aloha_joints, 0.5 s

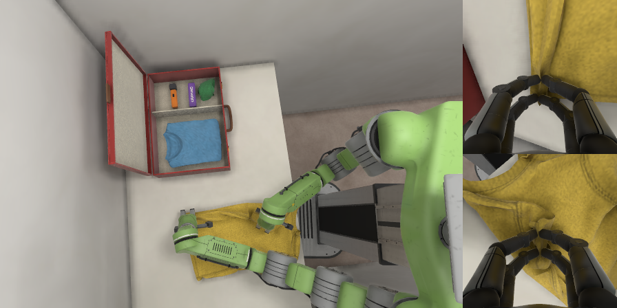R joints -34 -27 37 103 134 139 100, 311 -3 45, -2 14 -99, 45 89 12, 0, tips 18 -9 144, 18 6 143, -18 8 144, -18 -8 144. L joints -15 33 5 59 160 105 80, 621 -7 29, 11 -26 -96, -11 96 -27, 0, tips 18 9 145, 18 -6 144, -18 -9 146, -18 5 143. Torso joints 749. Base. Camera 444 -34 1257, 1 -19 -98, -100 -1 -1
[-0.268, 0.569, 0.095, 1.038, 2.784, 1.835, 1.398, 0.00, 0.018, 0.009, 0.145, 0.018, -0.006, 0.144, -0.018, -0.009, 0.146, -0.018, 0.005, 0.143, -0.597, -0.480, 0.648, 1.798, 2.339, 2.434, 1.742, 0.00, 0.018, -0.009, 0.144, 0.018, 0.006, 0.143, -0.018, 0.008, 0.144, -0.018, -0.008, 0.144, 0.749, 0.000, 0.000, 0.000]

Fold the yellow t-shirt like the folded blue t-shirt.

[-0.337, 0.635, 0.102, 0.980, 2.661, 1.892, 1.455, 0.00, 0.018, -0.010, 0.135, 0.018, 0.018, 0.129, -0.018, 0.019, 0.129, -0.018, -0.017, 0.130, -0.451, -0.671, 0.916, 1.785, 2.205, 2.614, 1.181, 0.00, 0.019, 0.007, 0.136, 0.018, -0.015, 0.130, -0.018, -0.017, 0.130, -0.018, 0.016, 0.130, 0.749, 0.000, 0.000, 0.000]
